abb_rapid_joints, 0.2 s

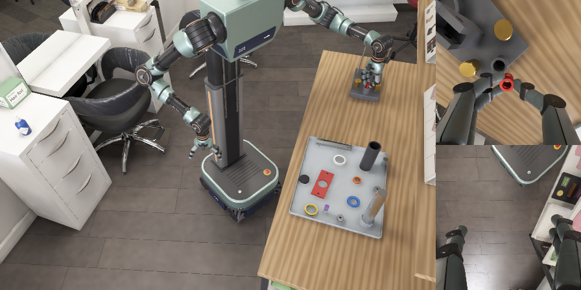R joints -49 31 119 22 -68 -34, 159 -338 816, 0 0 -100, 64 77 0, 126, tips 0 -75 146, 12 74 147, -12 74 147. L joints 1 52 91 -130 92 -15, 419 515 958, 0 3 -100, 96 -28 -1, 11, tips 0 15 145, 12 -14 147, -12 -14 146. Torso joints 850. Base. Camera 1060 -857 2129, -54 36 -77, 61 79 -6
T_ROB_R: MoveAbsJ [-48.6,31.5,119.3,21.8,-67.8,-34.1], vmax, fine, tool0;
T_ROB_R: g_MoveTo 126.1;
T_ROB_R: Set_thumb [0.0,-74.9,145.6];
T_ROB_R: Set_index [11.5,73.7,146.7];
T_ROB_R: Set_middle [-11.5,73.7,146.7];
T_ROB_L: MoveAbsJ [0.8,51.9,91.4,-129.8,91.9,-15.3], vmax, fine, tool0;
T_ROB_L: g_MoveTo 11.1;
T_ROB_L: Set_thumb [0.0,14.5,145.0];
T_ROB_L: Set_index [11.5,-13.7,146.7];
T_ROB_L: Set_middle [-11.5,-13.6,146.1];
Set_torso [849.7];
Set_base [0.0,0.0,0.0];

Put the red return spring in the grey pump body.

T_ROB_R: MoveAbsJ [-48.5,31.5,119.2,21.9,-67.8,-34.1], vmax, fine, tool0;
T_ROB_R: Set_index [11.5,73.6,146.8];
T_ROB_R: Set_middle [-11.5,73.6,146.8];
T_ROB_L: MoveAbsJ [-1.6,54.3,89.9,-128.0,88.8,-16.3], vmax, fine, tool0;
T_ROB_L: g_MoveTo 0.0;
T_ROB_L: Set_thumb [0.0,7.2,142.1];
T_ROB_L: Set_index [11.5,-7.3,144.4];
T_ROB_L: Set_middle [-11.5,-8.7,144.4];
